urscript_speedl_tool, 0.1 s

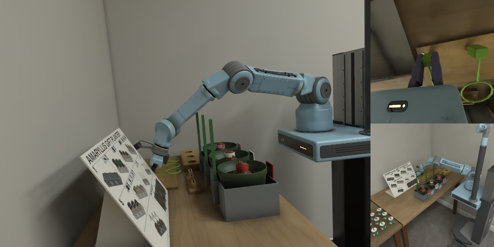R -165 309 956, -43 90 -2, -7 -1 100, 15. Base. Camera 369, -1 12 99, 100 9 0

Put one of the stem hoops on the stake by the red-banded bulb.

speedl(in_tool([0.036, 0.001, -0.076, 0.00, 0.00, 0.00]), a=5)
rq_move(255)
set_base([0.000, 0.000, 0.00])
